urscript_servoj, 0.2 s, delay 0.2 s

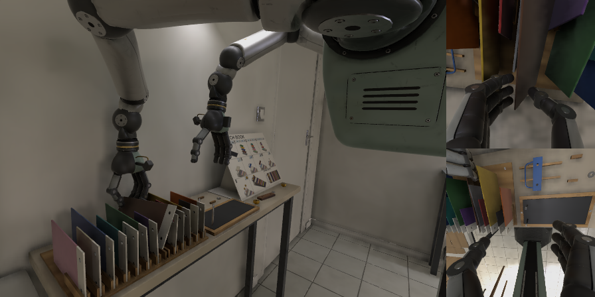R joints 123 12 -127 108 -42 22 -85, 485 2 1037, -1 17 -99, 3 -98 -17, 108, tips 0 -63 145, 23 62 147, 0 62 147, -23 62 147. L joints 96 20 -122 70 -64 15 57, 631 185 912, 0 0 -100, -8 100 0, 24, tips 0 22 145, 23 -20 146, 0 -20 146, -23 -20 147. Torso joints 799. Base. Camera 28 496 1166, 63 -77 -14, -77 -64 5
servoj([2.1483, 0.2015, -2.2249, 1.8777, -0.7270, 0.3856, -1.4844]) # right
rq_move(37) # right
set_thumb([0.000, -0.063, 0.145]) # right
set_index([0.023, 0.062, 0.147]) # right
set_middle([0.000, 0.062, 0.147]) # right
set_ring([-0.023, 0.062, 0.147]) # right
servoj([1.6800, 0.3524, -2.1230, 1.2212, -1.1133, 0.2654, 0.9872]) # left
rq_move(207) # left
set_thumb([0.000, 0.022, 0.145]) # left
set_index([0.023, -0.020, 0.146]) # left
set_middle([0.000, -0.020, 0.146]) # left
set_ring([-0.023, -0.020, 0.147]) # left
set_torso([0.799])
set_base([0.000, 0.000, 0.0000])

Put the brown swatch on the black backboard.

rq_move(36) # right
set_thumb([0.000, -0.064, 0.144]) # right
set_index([0.023, 0.062, 0.146]) # right
set_middle([0.000, 0.062, 0.146]) # right
set_ring([-0.023, 0.062, 0.146]) # right
servoj([1.6987, 0.3036, -2.1607, 1.2007, -1.1759, 0.2432, 0.9882]) # left
rq_move(235) # left
set_thumb([0.000, 0.012, 0.145]) # left
set_index([0.023, -0.014, 0.146]) # left
set_middle([0.000, -0.013, 0.146]) # left
set_ring([-0.023, -0.011, 0.147]) # left
set_base([0.000, 0.000, 0.0001])
